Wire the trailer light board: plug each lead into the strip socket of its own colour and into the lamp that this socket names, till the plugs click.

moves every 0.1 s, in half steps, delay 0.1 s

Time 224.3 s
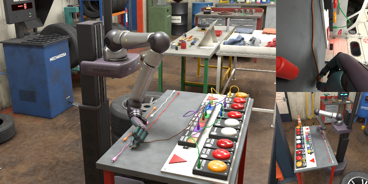C519 R491685603456564437574486435000t512535624i516556626m506544571r490540564l479539558e523572643

R499474503m500500497r500500497l501501498
Rm500500497r500500497l500500498
Rm500500497r500500497l500500498
hold
Rm500500497r500501498l500501498
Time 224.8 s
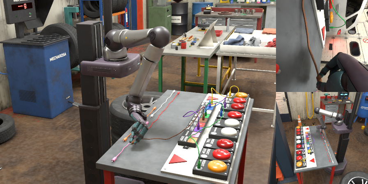C519 R491681603456564437574486435000t512535625i516557626m507544567r491540559l479540554e523569644

hold
R502492499503502496500
R510480497506502490500t503513496m500501498r499501499l500501499
R520466494513506482500e471432497
R532454493519508472500e458406497
R542444490526510467500t502513496r500501499l500501499e445388501
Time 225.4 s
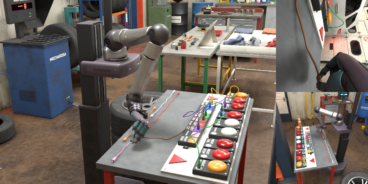C519 R493679602459569440572485433001t512535625i516557626m507545563r490541557l478541552e519560644

R552438487526512462500e439380509
R562436484527512461500
R571436484529512460500r500501499
R579434482529512460500
R585434481529512460500
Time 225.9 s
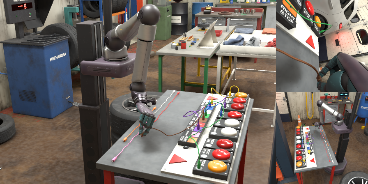C519 R505668600475587458562480424001t510535624i516557626m507545563r490542556l478542551e507538647

R591434480528512459500
R595436479528512459500
R598438477528512459500
R600440476527512461500
R600444476527512461500t504515495i502486495
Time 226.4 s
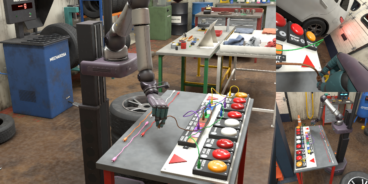C519 R525656596498597477549481415001t510535624i516557626m507545563r490543556l478542551e497525651

R599450479529512460500t504513496i502488496
R596458478528512459500t504515495i502486495
R594468477528512459500t503513496i502487496
R590482479528512459500t503516495i502485494
R587498480529512460500t503513496i502487495
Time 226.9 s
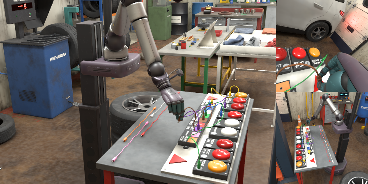C519 R546647592524597495537486408000t510536624i516557626m507545563r490543556l478542551e488525647

R579518482527512461500t504515495i503485494
R572538483526512460500t504514496i502487496m500500499
R562562486526512460500t505516495i503486495
R553588489526512460500t505518493i502483493
R539600493525510465500t505521492i503480491
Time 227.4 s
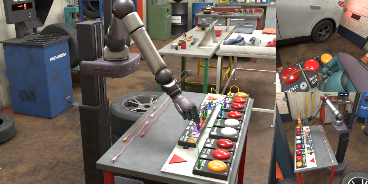C519 R563653589549586511527496404000t510536624i517557626m507545562r490543556l478542551e479544632

R526598498518508473500t506523491i503478490
R516582501510506484500t507525490i505477489
R509560504t508526489i504476489
R505540506t508519493i501483493
Rt509513497i502490497r500501500
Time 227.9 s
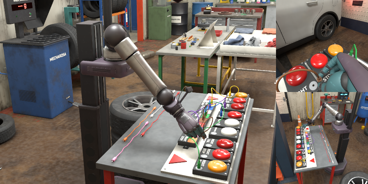C519 R568670589562577516523503403000t508537623i516556625m507545562r490543556l478542551e473565624

R499508503499500498500t508512497i502488496
hold
Ri502486495
R499498503
hold
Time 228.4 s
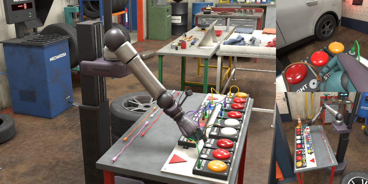C519 R568672589562577516523502403001t512535624i516557626m507545562r490543556l478542551e472567623

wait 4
R505500506
R513502507499500498500
R521506510
R525508510496500497500
R522510509
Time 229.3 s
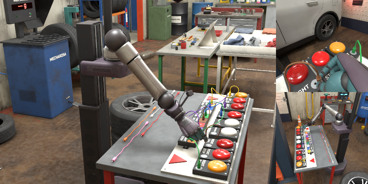C519 R571672590563576516523502403001t512535624i516557626m507545562r490543556l478542551e475568623

R517510507496500497500
R509508504
hold
R501504502
hold
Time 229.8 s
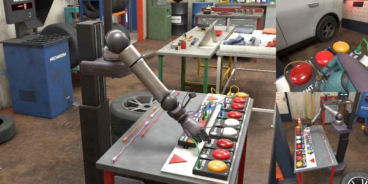C519 R574674590564576515523500403001t512535624i516557626m507545562r490543556l478542551e476571623

R499500503
hold
hold
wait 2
R499506503
R499512503e496518497
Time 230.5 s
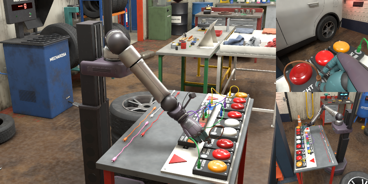C519 R574675590564576515523500403001t512535624i516557626m507545562r490543556l478542551e476571623

R497516504496500500500e494524496
R497516504490500498500e494528496
Rt503516495i503483494e496522497
Rt502519493i503481492
Rt502521492i504479491
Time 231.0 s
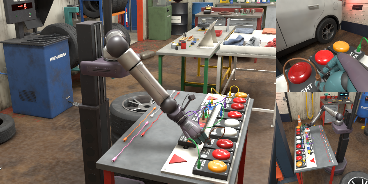C519 R573677590564576512523496403000t514535625i516557626m507545562r490543556l478542551e475575623

Rt502524491i505476490
R497506504t502526489i505475488
Rt502527489i505473488
R497504504501500502500t501514496i503486495
R500502504503500505500t500499500i499500500
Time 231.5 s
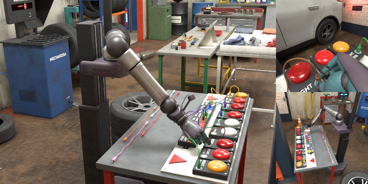C519 R573677590564576511523495403000t515536625i517556626m507545562r490543556l478542551e475575623

R502498504505500509500t500498500i499502500
R502496504505500511500t500496500i499504500
R502484504506500508500t500492500i499509499m500500502r500499502l500499501
R501468502t500492500i499510499m500499507r500500504l501498505
R499462503t500496499i499506499m500499505r500499505l500499503
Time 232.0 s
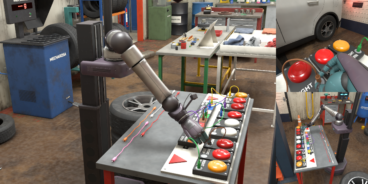C519 R574676590560578514523500403013t515528625i515565625m507544565r490543558l478541553e480569624

Rt500500499i500501500m500499507r500497505l501498505
Rt500501500m500500505r500497504l500499504
Rm499500505r500498503
Ri500499500r500500502l500500502
Rm500500502r500500502
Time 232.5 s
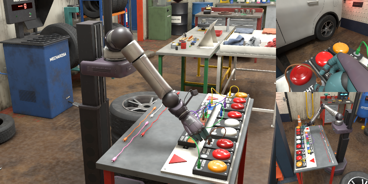C519 R574672590560579514523501403013t515527624i515567626m506543573r490540565l478539559e480566625

hold
R504498503m500500501
R506498504
Rr500501501
hold
hold
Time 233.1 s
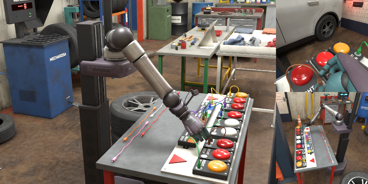C519 R575672591560579514523501403013t515527625i515566625m506543574r490540566l478539559e481566625

hold
Rt500506500i500495500
hold
Ri500495500
Rt500505500i500494500
Rt500505500
Rt500505500i501494500
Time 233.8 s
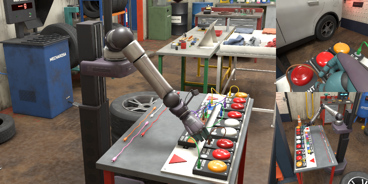C519 R575672591560579514523501403002t515534625i516559626m506543574r490540566l478539559e481566625

Rt500501500
Rt500504498i501494498r500500499
Rt501508497i501492497m500500497r500500497l501500498
hold
Rm500500497r500500497l501500497
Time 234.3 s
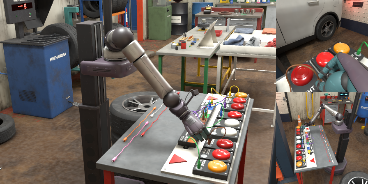C519 R575672591560579514523501403000t515536624i516556625m506544573r490540564l479539558e481566625

Rm500500497r500500497
Rm500500497l500500498
Rm500500497r500500497l500500498
hold
Rm500500497r499501498l500501498
R496498502
R493500499498500501500
R491504500497500499500
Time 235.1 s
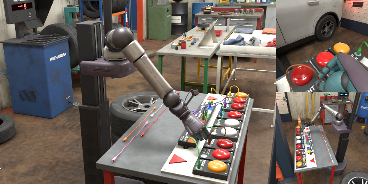C519 R574672591560579514523501403000t515537624i516556625m506544566r490541559l479540553e481566625

R491506500496500500500
R493510504t500508498i501493498m500501499r500501499
R496514505496500500500
R496516506496500500500
R496520506496500500500m500499501
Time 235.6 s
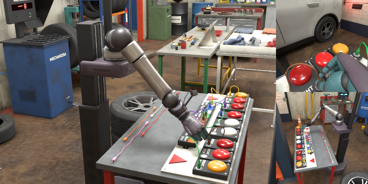C519 R574673590561579512522498403000t517537624i516556626m506545565r490542558l479540553e480567624

R496522506496500500500r500500501l500500501
R497524508496500500500t497507498m500499502
R498520505r500500502
Rl501500501
Rm500500501
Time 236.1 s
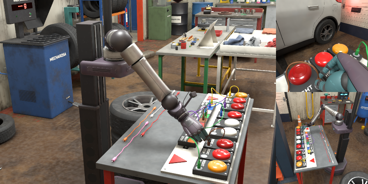C519 R573674590561578509522494403000t517537624i516556626m506544567r490542560l478540554e479569624

Rt498508498
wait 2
R500504504504498503500t499504499i501496499
R499494503508498503500t499500500i500499500
R501492502511500503500t500498500i500502500
R501492502511500503500t500495500i499504500
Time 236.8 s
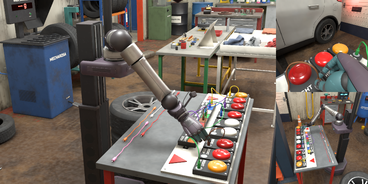C519 R573674590561579512523497403000t517536625i516557626m506544568r490542560l479540554e479568624

Rt500490499i499510499m500500502r500499501l500500501
R496492502t498492500i498511499m500499503r500500502l500499502
R479482497t498496500i499507500m500500505r500500502l500499504
R461466493i499502500m500499503r500500502l501499503
R437444487i500499500m500500502r500500502
